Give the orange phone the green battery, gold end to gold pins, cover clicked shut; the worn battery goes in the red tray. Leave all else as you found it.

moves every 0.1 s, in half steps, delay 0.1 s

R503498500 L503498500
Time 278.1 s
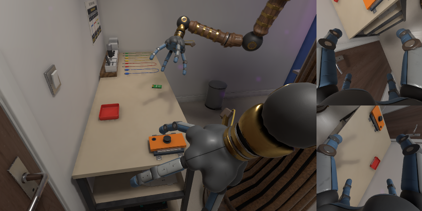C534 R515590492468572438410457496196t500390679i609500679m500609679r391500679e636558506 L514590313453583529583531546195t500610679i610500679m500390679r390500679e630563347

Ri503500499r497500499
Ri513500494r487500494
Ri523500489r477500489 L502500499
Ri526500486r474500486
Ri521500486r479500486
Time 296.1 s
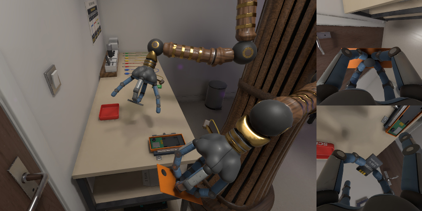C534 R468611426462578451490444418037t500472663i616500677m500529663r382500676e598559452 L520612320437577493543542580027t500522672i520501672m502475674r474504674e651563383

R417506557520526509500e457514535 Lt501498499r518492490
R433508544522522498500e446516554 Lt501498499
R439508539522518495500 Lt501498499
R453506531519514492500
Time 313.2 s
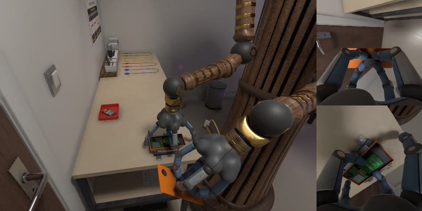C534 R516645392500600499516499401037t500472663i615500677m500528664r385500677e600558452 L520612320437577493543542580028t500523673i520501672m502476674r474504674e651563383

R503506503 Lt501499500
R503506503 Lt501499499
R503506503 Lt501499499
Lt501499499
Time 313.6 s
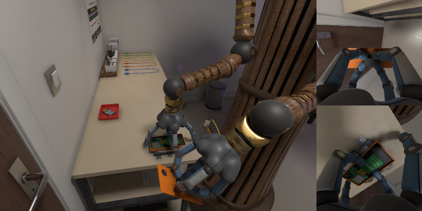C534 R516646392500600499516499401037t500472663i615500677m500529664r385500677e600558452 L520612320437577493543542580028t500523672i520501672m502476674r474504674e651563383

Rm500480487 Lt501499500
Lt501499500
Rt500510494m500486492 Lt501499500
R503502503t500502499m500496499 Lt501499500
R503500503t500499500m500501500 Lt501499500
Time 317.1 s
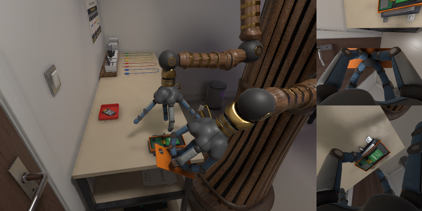C534 R511622404502596471516471406071t500456677i644500659m500546679r354500657e609557452 L517612345438578508547529584028t500523673i520501672m502476674r474504674e654563387

R454444551444502504500e489500493 L486506612522508492500t501499499
R441448564455504511500e477506503 L486512607514506486500t501499499
R428452574470506520500e469510512 L486516599505506475500t501499500
R419460581486508524500e470510520 L487518585497504461500t501499500
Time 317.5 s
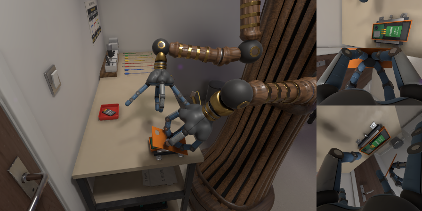C534 R498610416494581441518443420071t500455677i644500659m500545678r354500657e606558452 L514615369448583520553514584028t500523673i520501672m502476674r474504674e651563385

R418472583498510530500e475508517 L489520569488502450500t501499500
R416484581510512538500e495502507 L490524557481500445500t501499500
R418490580520516543500e509498495 L489530550478500448500t501499500
R419494578524518542500e510498497 L490540542481502454500t501499500
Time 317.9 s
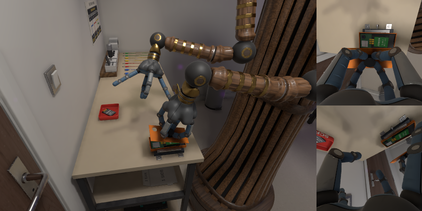C534 R480606432472579445525451416071t500455677i644500659m500545678r354500657e603559454 L513620381478597510556504583028t500523673i520501672m502476674r474504674e636563377

R421500577523516535500e498504507 L495546532482502463500t501499500
R427502572517512525500e475510523 L500540518489500478500t501499500
R437502562510508512500e464512535 L501530507t501499500
R456500544505504506500e464510535 L503514503502500499500t501499499
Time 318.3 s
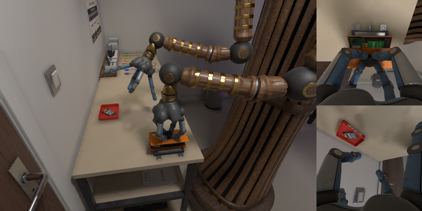C534 R460606450450577461525469408071t500455677i644500659m500545678r354500657e598561459 L512631387501600499557500582027t500523673i520501672m502476674r474504674e615559370

R476498527e475508526 Lt501499499
R492498512 Lt501499500
R500498503 Lt501499500
Lt501499500
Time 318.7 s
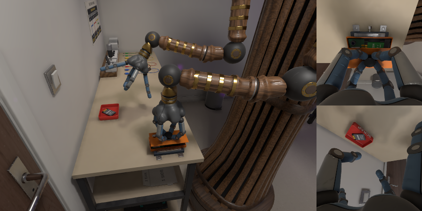C534 R457606454449577461525470408071t500455677i644500659m500545678r354500657e595562462 L512631387501600500557499582027t500523673i520501672m502476674r474504674e615559370

Lt501499500
Lt501499500
Lt501499500
R503498497 L503498497t501499499
R505498496 Lt501499499
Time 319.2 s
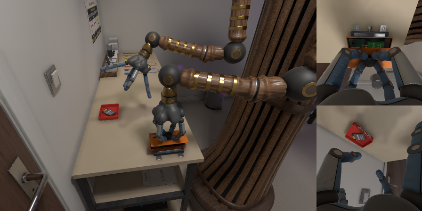C534 R457606454449577462525470408071t500455677i644500659m500545678r354500657e595562462 L512631387501600500557499582027t500523673i520501672m502476674r474504674e615559370

Lt501499499
Lt501499500
L503498500t501499500
Lt501499500
L502508512t501499500
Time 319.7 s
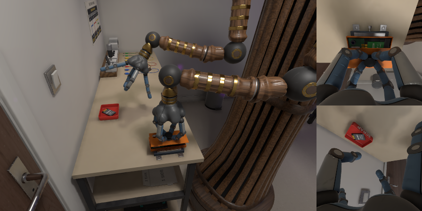C534 R457606453449577462525470408071t500455677i644500659m500545678r354500657e595561462 L512631387501600500557499582028t500523673i520501672m502476674r474504674e615559370

L499520524t501499500
L497528528498500501500t501499500
L499530524t501499499
L501526514t501499499
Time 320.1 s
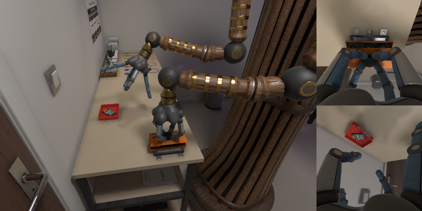C534 R457606453449577462525470408071t500455677i644500659m500545678r354500657e595561462 L512636392501600499557500582027t500523673i520501672m502476674r474504674e613558371

L502520506t501499499i490499495
L503514500t501499500
L502512499t501499500
L502512499t501499500
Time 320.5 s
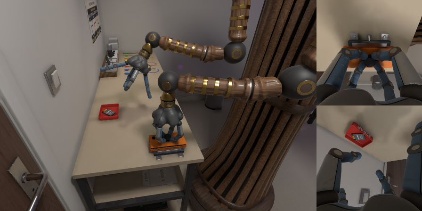C534 R457606453449577462525470408071t500455677i644500659m500545678r354500657e595561462 L512641393501600499557500582028t500523673i520501672m502476674r474504674e612558372

L503512500t502499499
L504516502t502499499
L504520502t501499499
L504526502t500496498i490499494m498515492r516496492
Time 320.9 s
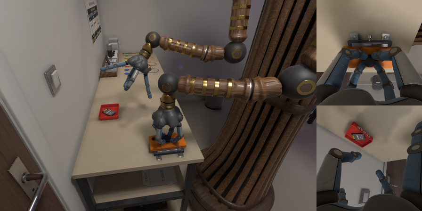C534 R457606453449577462525470408071t500455677i644500659m500545678r354500657e595561462 L512642392501600499556501583028t500523672i520501672m502476673r474504673e612558371

L504530502
L504532502
L504532502
L504526502
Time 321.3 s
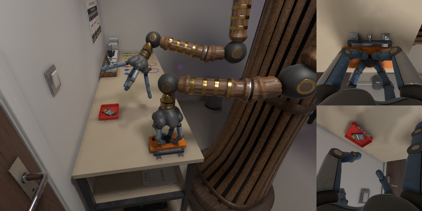C534 R458606453449577462525470408071t500455677i644500659m500545678r354500657e595561462 L511642392501600498557501582027t500523671i520502672m502476673r474504673e611557371

L504518502
L504508502
L504500502
L504496502
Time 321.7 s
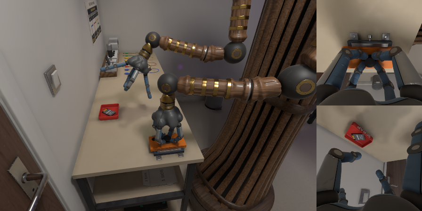C534 R457606453449577462525470408071t500455677i644500659m500545678r354500657e595562462 L511642392501600499557500582027t500523672i520502672m502476673r474504673e611558371

hold
hold
hold
L504496502
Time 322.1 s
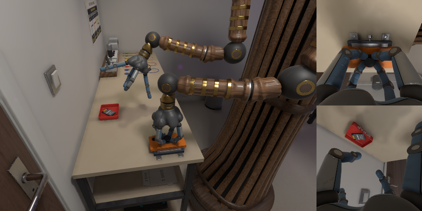C534 R457606453449577462525470408071t500455677i644500659m500545678r354500657e595562462 L512642392501600499556501583027t500523672i520501672m502476673r474504673e612558372

L503494503
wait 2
Lt500498499i494500497m499508496r508498496
Lt500500499i499500500m500501500r501500500
Lt500501500i501500500m500499500r499500500
Lt500502500i502500500m500498500r498500500
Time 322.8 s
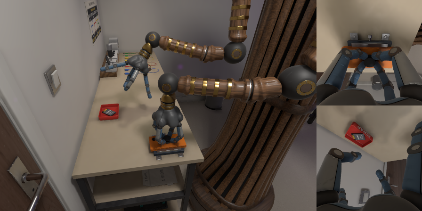C534 R457606453449577462525470408071t500455677i644500659m500545678r354500657e595561462 L512642393501600499557500582030t500524672i521500673m502474674r473503674e612558372

L503496500
hold
L502490499
L502480499
L503474500
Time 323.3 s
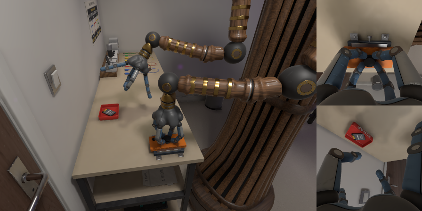C534 R457606453449577462525470408071t500455677i644500659m500545678r354500657e595561462 L512640393501600499557500582034t500525672i523501673m502471675r470504675e613558372

L503472500m500502498
L503464497502500506500t500503501i505500501m500499500r499499500
L503452495507502512500t500507504i510500504m499494503r495498503
L506448492513502526500t500509505i511500505m498492505r493498504
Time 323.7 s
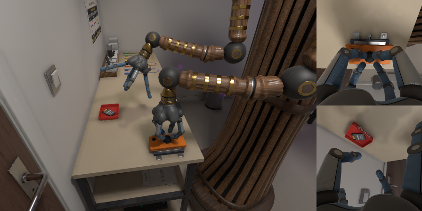C534 R457606453449577462525470408071t500455677i644500659m500545678r354500657e595561462 L511634393499600500557501582033t500526673i524501673m502473673r471503674e615559372

L508450488520500540500t500508504i509500504m498492504r494498503
R504496499 L510456481525500549500t500505502i506500502r496498502
L508458475526500554500t500503501m500497501
L507458464523498554500t500502501r498499501
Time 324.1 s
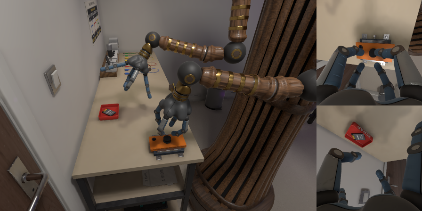C534 R457606453449577461525470408071t500455677i644500659m500545678r354500657e595561462 L512622390468593517557505582052t500536678i536501678m500464678r464500678e641563380

L504454442514496548500
L501456419503496539500
L499464398489494524500i501499500e521496519
L497476386479492512500
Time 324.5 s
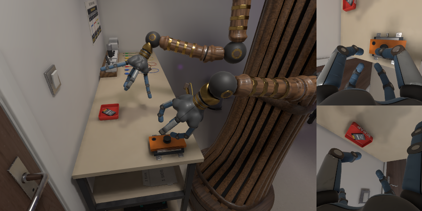C534 R457606453449577462525470408071t500455677i644500659m500545678r354500657e595561462 L511612376441577522552516584055t500537679i537501678m500463679r463500679e654563387

L498490390477490506500
L498500406481492505500
L500500430
L502498458496498501500
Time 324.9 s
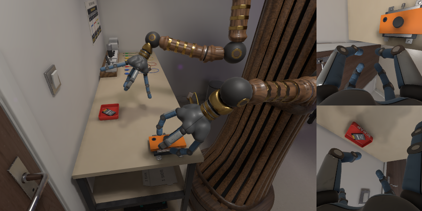C534 R457606453449577462525470408071t500455677i644500659m500545678r354500657e595561462 L510610353436576507546531583055t500537679i538500678m500463679r463500679e652563386

L502498480
L502500496
hold
hold
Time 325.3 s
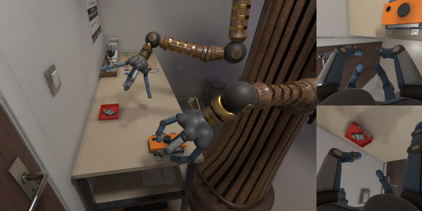C534 R457606453449577462525470408071t500455677i644500659m500545678r354500657e595561462 L510610349436576506546532583055t500537679i538500678m500463679r463500679e651563385

hold
hold
hold
hold
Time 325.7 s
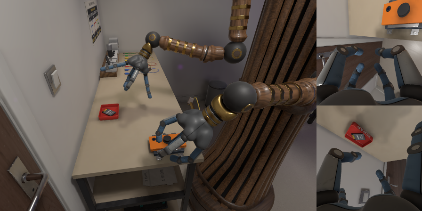C534 R457606453449577462525470408071t500455677i644500659m500545678r354500657e595561462 L510610349436577506546532583055t500537679i538500678m500463679r463500679e651563385

hold
hold
hold
hold
